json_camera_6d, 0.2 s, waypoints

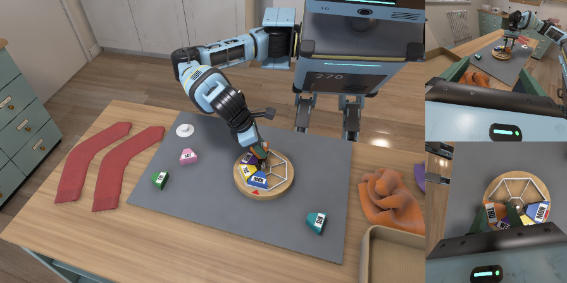R 146 18 924, 52 54 66, 8 74 -67, 41. L 577 -120 750, -92 37 11, -17 -63 76, 110. Base. Camera 1600, -9 -67 -74
{"right": {"position": [0.146, 0.018, 0.924], "rotation": [0.852, -0.403, -0.334, 0.084, 0.736, -0.672], "gripper": 0.041}, "left": {"position": [0.577, -0.120, 0.750], "rotation": [-0.351, -0.680, -0.644, -0.168, -0.631, 0.757], "gripper": 0.110}, "base": [0.000, 0.000, 0.000]}

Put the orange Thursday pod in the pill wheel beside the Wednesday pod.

{"right": {"position": [0.147, 0.029, 0.936], "rotation": [0.852, -0.404, -0.333, 0.086, 0.735, -0.673], "gripper": 0.036}, "left": {"position": [0.577, -0.120, 0.750], "rotation": [-0.351, -0.680, -0.644, -0.167, -0.631, 0.758], "gripper": 0.110}, "base": [0.000, 0.000, 0.000]}
